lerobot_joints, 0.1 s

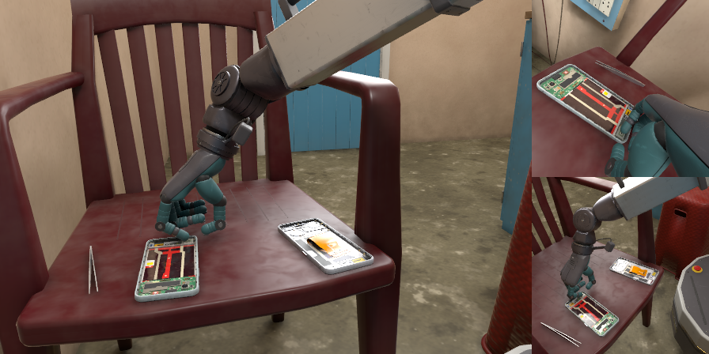R joints -4 63 177 32 -51 -59, 657 130 440, -19 -3 -98, 65 74 -15, 4, tips 17 32 104, 18 65 106, 7 37 87, -8 32 78, -18 32 70. Torso joints 447. Camera 186 525 719, 61 -73 -29, -77 -63 -3
{"j1.pos": -4.2, "j2.pos": 63.1, "j3.pos": 177.1, "j4.pos": 31.8, "j5.pos": -50.7, "j6.pos": -59.4, "grip.pos": 5, "thumb_x.pos": 17.4, "thumb_y.pos": 31.5, "thumb_z.pos": 103.8, "index_x.pos": 17.7, "index_y.pos": 65.1, "index_z.pos": 105.8, "middle_x.pos": 6.6, "middle_y.pos": 36.7, "middle_z.pos": 87.2, "ring_x.pos": -8.3, "ring_y.pos": 31.7, "ring_z.pos": 78.4, "little_x.pos": -17.6, "little_y.pos": 31.8, "little_z.pos": 70.1, "t1.pos": 447.5}

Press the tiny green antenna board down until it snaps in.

{"j1.pos": -4.1, "j2.pos": 63.1, "j3.pos": 176.8, "j4.pos": 31.2, "j5.pos": -50.9, "j6.pos": -59.1, "grip.pos": 10, "thumb_x.pos": 17.4, "thumb_y.pos": 31.3, "thumb_z.pos": 103.8, "index_x.pos": 15.3, "index_y.pos": 74.6, "index_z.pos": 110.8, "middle_x.pos": 6.6, "middle_y.pos": 36.7, "middle_z.pos": 87.1, "ring_x.pos": -8.2, "ring_y.pos": 31.6, "ring_z.pos": 77.9, "little_x.pos": -17.5, "little_y.pos": 32.0, "little_z.pos": 70.7, "t1.pos": 447.0}
